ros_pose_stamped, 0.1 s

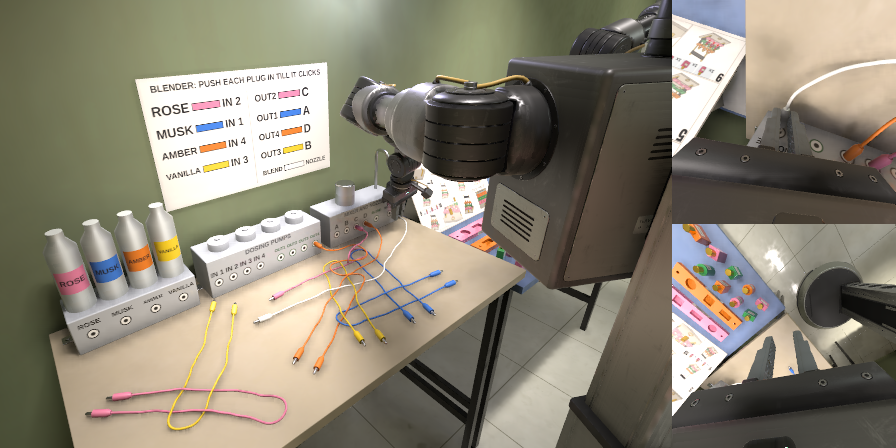R 374 -169 248, 0 0 -100, -100 -2 0, 26. L 680 121 48, 32 -6 -95, -46 86 -21, 12. Camera -393 519 590, 88 -16 -45, -19 -98 -2
right_pose: {position: {x: 0.3737, y: -0.1690, z: 0.2485}, orientation: {x: 0.716, y: -0.699, z: -0.001, w: 0.001}}
right_gripper: {position: 0.0263}
left_pose: {position: {x: 0.6799, y: 0.1209, z: 0.0483}, orientation: {x: -0.253, y: 0.954, z: -0.069, w: 0.148}}
left_gripper: {position: 0.0115}

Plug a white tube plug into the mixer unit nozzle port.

right_pose: {position: {x: 0.3738, y: -0.1690, z: 0.2484}, orientation: {x: 0.715, y: -0.699, z: -0.001, w: 0.001}}
left_pose: {position: {x: 0.6851, y: 0.1233, z: 0.0472}, orientation: {x: -0.253, y: 0.953, z: -0.069, w: 0.148}}
left_gripper: {position: 0.0004}
